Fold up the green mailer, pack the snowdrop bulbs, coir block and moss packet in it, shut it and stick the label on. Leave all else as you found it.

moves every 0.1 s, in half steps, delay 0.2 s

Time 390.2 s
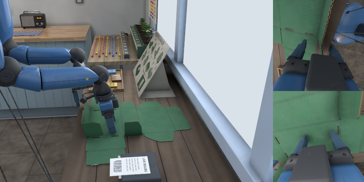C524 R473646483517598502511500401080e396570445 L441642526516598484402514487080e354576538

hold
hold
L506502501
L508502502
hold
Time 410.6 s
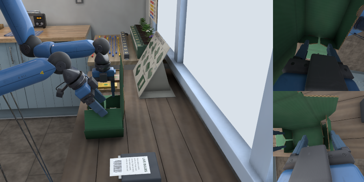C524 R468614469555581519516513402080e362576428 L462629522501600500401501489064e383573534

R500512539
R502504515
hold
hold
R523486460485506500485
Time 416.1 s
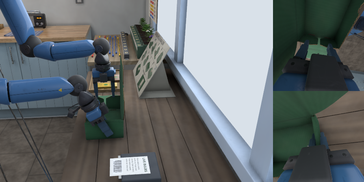C524 R472642465545589506511501401015e373576433 L463629522502600501401502489065e383573534

hold
hold
hold
R503510503499498496507
R502514509501498490500
R500520508502498486500
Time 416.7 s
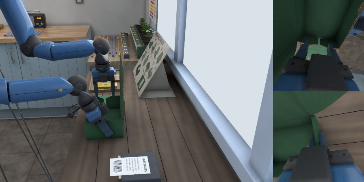C524 R472642465545589506511501401013e373576433 L463629522502600500401502489065e383573534

R499524506502498486500
R497526505501498488507
R496532507501500488500
hold
hold
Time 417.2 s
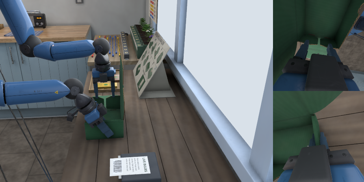C524 R473643465553585506511500401014e371576432 L463629521502600501401502489065e383573534

R493532504500500492500
R495530505
R495522505
R495514505
R495512505
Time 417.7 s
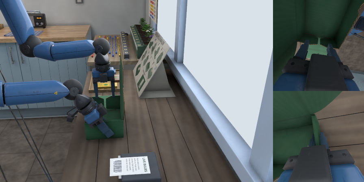C524 R473643465554584507511501401015e370576431 L463629521502600501401502489064e383573534

hold
hold
R494520507
R494528507
R494536507
R495544505
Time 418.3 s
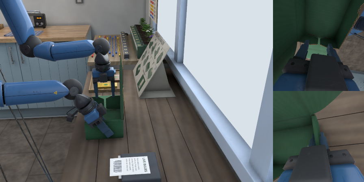C524 R473642465554584507511501401014e370576431 L463629521502600501401502489064e383573534

R495544505
hold
hold
R495540505
R495528505
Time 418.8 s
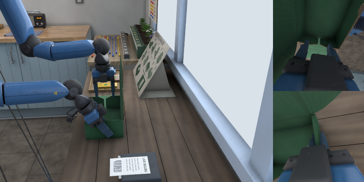C524 R473643465554584507511501401015e370576432 L463629521502600501401502489064e384572534

R495514505
R497512505
R497512505
hold
hold
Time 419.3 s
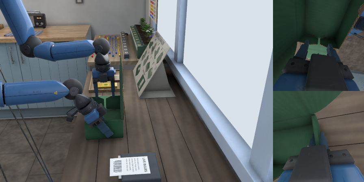C524 R473643465554584506511501401015e370576431 L463629521502600501401502489064e383573534

R494510500500500492490
R491508494500502492500
hold
hold
hold
hold
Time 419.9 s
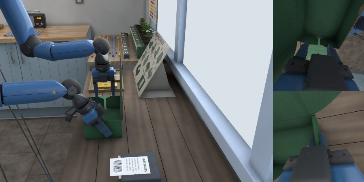C524 R472642464555584505509501400014e368576431 L463629522502600500401502489065e383573534

hold
R499510498500498494507
R497512497
R497518497
R497524495
R497530495
R497534495
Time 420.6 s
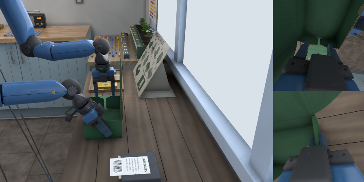C524 R472642464555583505509501400014e368576431 L463629522502600500401502489065e383573534

R497536495
hold
R497534495
R497532495
R497524497
R497516497
R496514499
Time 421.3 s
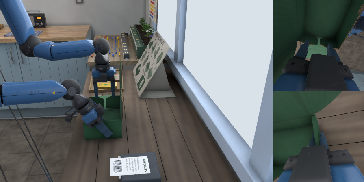C524 R472642464555583506509501400014e369576431 L463629522502600500401502489065e384573534

hold
hold
R498514500500498494490 L496506501499498504516
R498512500 L492494508499494504500
L480488545497468503500
L471488581497440503500
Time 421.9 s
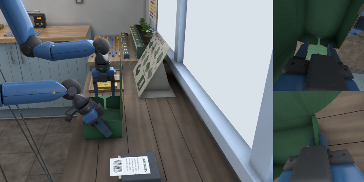C524 R472642465555584506509501400014e368576431 L462629522501600501401501489065e383573534

L479498581497424503500
L497508561498418501500
L508512550500416502500
L511516546499416504500
L511530544497416503500
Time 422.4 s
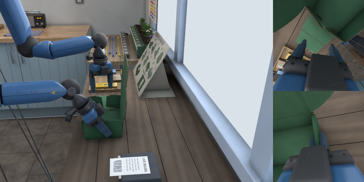C524 R472642465555583506510501401013e368576431 L457628538500600498421498439080e378574538

L510546542498418501500
L507562537500424502500
L507570531500436502500
L506546518500462500500
L503516505
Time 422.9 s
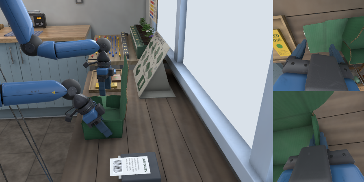C524 R472642465555583506510500401013e368576431 L460638550499600495487495401080e381573541

hold
hold
L500500500
hold
L500500500
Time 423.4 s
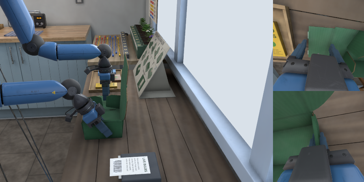C524 R472642465555583506510500401013e368576431 L460644552500600495504495400080e382573542

L498498500
hold
L498500500
hold
hold
L496500501500498500500
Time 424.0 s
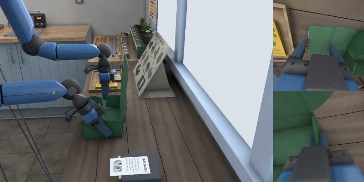C524 R472642465555583506510500401013e368576431 L460644552500600495503495400080e382573542

L491502502500496500500
L494510500
L499516498
L501514494
L504508493
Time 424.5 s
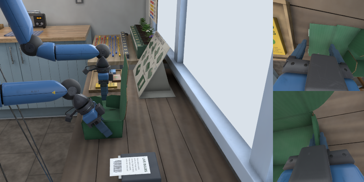C524 R472642465555583506510500401013e368576431 L458644552500600495505495400080e380573542

L502504490
L501500488
hold
L501500494498500500500
L501500494498500493500
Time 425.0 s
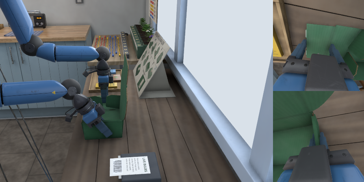C524 R472642465555583506510500401013e368576431 L459647551500600495505495400082e381573541

L501496494500500485500
L499494496501502480500
L500496494499500479500
L501498494500490485500
L506498493498484491500
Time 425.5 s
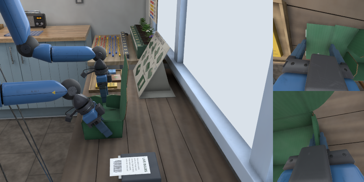C524 R472642465555583505510500400013e368576431 L459646551510599496505496400082e375575541

L506492493491490496500
L500482492484498496500
L495472488486502488500
L491464485492504482500
L493452478496504474500
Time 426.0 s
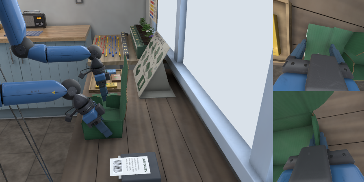C524 R472642465555583505510500400013e368576431 L459643550519598493512491401082e370575540

L497444470497502470500
L500440459499500471500
L504436445501500471500
L506436429501500473500
L507440417500502477500
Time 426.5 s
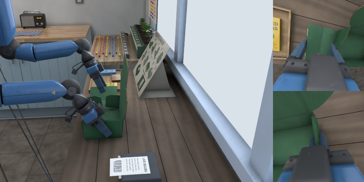C524 R472642465555583506510500401013e368576431 L458630545542590491507487401081e355576537

L509450407500502484500
L511462402499500489500
L511480400
L508494403499502498500
L507508415
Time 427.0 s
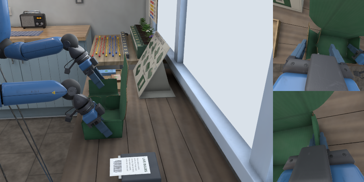C524 R472642465555583506510500400013e368576431 L460615523558581492504488401081e348575540

L507516434
L506512462
hold
L500502498
hold
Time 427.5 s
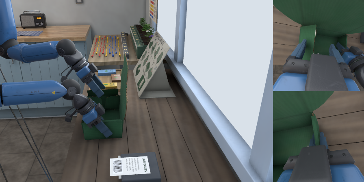C524 R472642465555583505510500400013e368576431 L462616503559581492504488401081e355576540

L502498507502498500484
L514484543514494502500
L522468582524490504500
L514466605518492503500
L500472614
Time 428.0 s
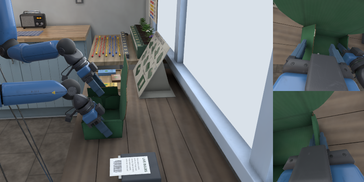C524 R472642465555583505510500400013e368576431 L463614507558581497506492400081e356576539

L492484620502498500500
L491494626
L491506624
L492518620
L493534608
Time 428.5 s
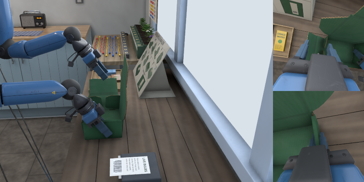C524 R472642465555583506510500401013e368576431 L463609538557582505509499400065e351576538

L493548591
L496560557
L500560516
L505526466
L506486429
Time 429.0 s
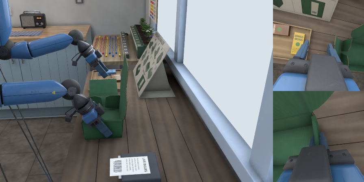C524 R472642465555583506510500401013e368576431 L461619563557582505509499400065e351576536

L508462411
L509458407
L510470404
L511486402
L510506404
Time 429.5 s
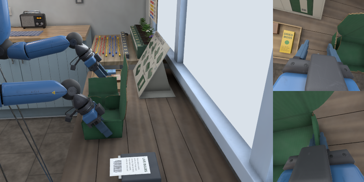C524 R472642465555583506510500401013e368576431 L462616546557582506510500400065e349576537

L510522412
L508532430
L507536450
L503536472
L501536488
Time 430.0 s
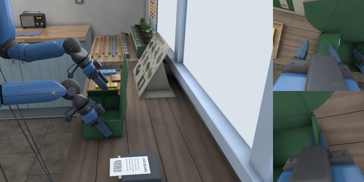C524 R472642465555583506510501401013e368576431 L465618522557582506510501401064e354576539

L500540500
L500542506
L498544516500500502500
L499544520500500506500
L500544516501500513500
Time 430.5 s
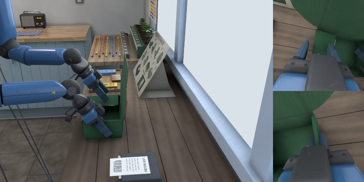C524 R472642465555583505510500400013e368576431 L465629519557582505510500400065e355576539

L502542509500500516500
L501538502500500516500
L502532499498500514500
L502518499500500508500
L502506500
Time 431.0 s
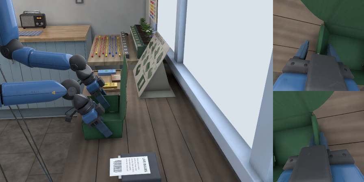C524 R472642465555583506510500400013e368576431 L465640522549587505510500400065e360576538

hold
hold
L502500500500500500460
L502500500500500500460
L502500500500500500460
L500500500500500500460
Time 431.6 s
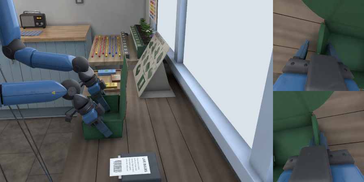C524 R472642465555583506510500400013e368576431 L465642522545589504510500400065e362576537

L500500500500500500460
L501502504502500500500
R499512496
hold
hold
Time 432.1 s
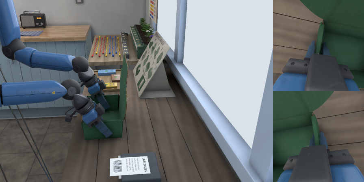C524 R472642465555583506510500401013e368576431 L465642521546589504509499400022e362576537

hold
hold
hold
L500508500501500494507
L498512501501500490500
L498518501502500486500
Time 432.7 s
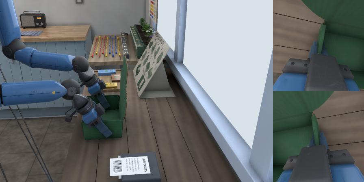C524 R472642465555583506510500400013e368576431 L465642522546589504510500400013e362576537

L496524501502500484500
L494524500501500488500
L492528500501500490507
hold
L490528499
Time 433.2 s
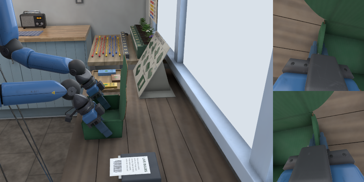C524 R472642465555583506510500400013e368576431 L466643522554584505510500400014e359576538

L489528501502500492500
L489526501
L489518501
L490510499
L492508500
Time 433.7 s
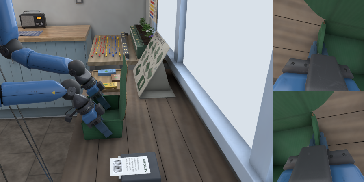C524 R472642465555583506510500401013e368576431 L466643522554584505510500400014e359576538

hold
hold
R501520496500502498507
R501526496
R500530494
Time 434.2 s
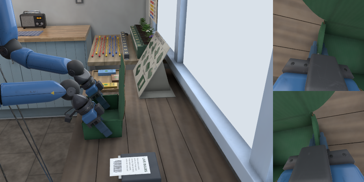C524 R472642465556583506511500401013e367576430 L465642522555583506511500401014e357576538

R500534494
R500534494
hold
hold
R501530494
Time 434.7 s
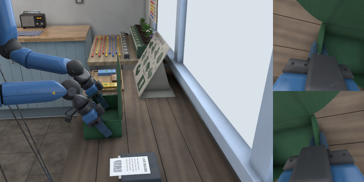C524 R472643465554584507511501401014e369576431 L464642522555583506511500401014e357576538

R501522494
R501512494
R501510494
R501510494
hold
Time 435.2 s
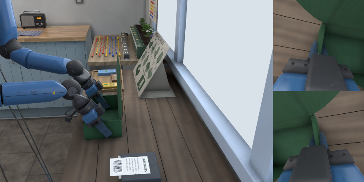C524 R472643465554584507511501401014e368576431 L464642522555583506511500401014e357576539

hold
L499518498
L499524498
L498528500
L498534500
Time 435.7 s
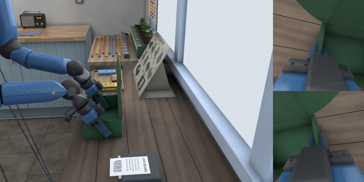C524 R471643465554584506511501401014e368576431 L465642522555583506511500401014e357576539

hold
L498532500
L498520500
L498510500
L500508500
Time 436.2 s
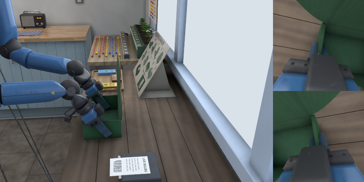C524 R471642465555583506511501401014e368576431 L464643522555583506510500401014e358576538

hold
hold
R499506496501500494510 L498508500501502494490
R493502496501498496507
R493498496 L500508500
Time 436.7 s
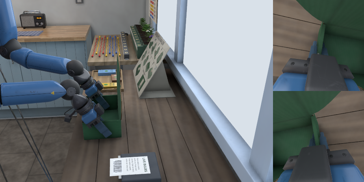C524 R471642465555583506511501401014e368576430 L464642522555583506510500401014e357576538

R498494500 L500508500
R500490500
R500480500501498496500 L500508500499498498500
R502444500
R503410497504498501500
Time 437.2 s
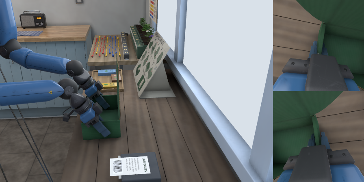C524 R470640464556583507511500401021e366576430 L464642521556583505509500400013e356576539

R503410480519496507500
R504432460538494514500
R508462446551492519500 L500508500
R509482440559490521500
R511490439564490525500
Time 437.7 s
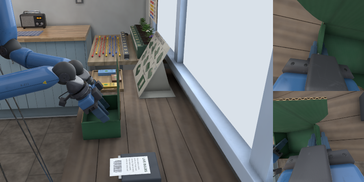C524 R471621458550583525514521403021e363576429 L464642521556583505509500400013e356576539

R518488438568490526500
R534488455564490523500
R555494479555490518500
R565496496546492516500
R561498503536494513500
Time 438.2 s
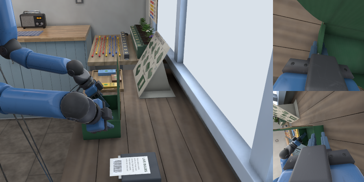C524 R477618444528562574512574434021e381575427 L464642521555583505509500400013e357576539

R552500507528496511500
R547502510524496510500
R538500522520496509500
R521500549515498508500
R497502553507500504500
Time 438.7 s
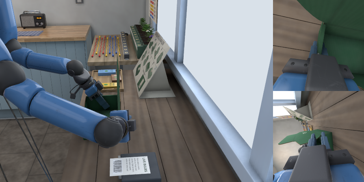C524 R492617446518538591505592460021e409565416 L464642521555583505509500400013e357576539

R471500526
R452498502
R442500500
R444502508502500500500
R451504523 L500508502
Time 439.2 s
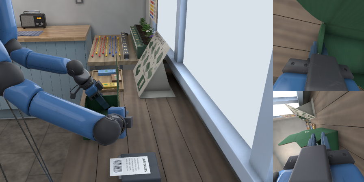C524 R486617453517534592503593465021e407567419 L464642521556583505509500400013e357576539

R458502537
R463500548
R472498555
R481496559
R493494560
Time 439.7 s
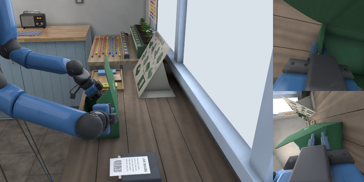C524 R474617461517534593503594465021e391573424 L464642521556583504508499400013e356576539

R506492559
R514498559
R524500552
R528500536 L500506498503502495500
R528502521
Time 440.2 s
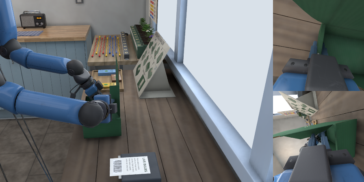C524 R475615476517534593503594466021e388574428 L464642522555583505511499401013e356576539

R524502512
R513500505
R497500495
R474500481
R459502465
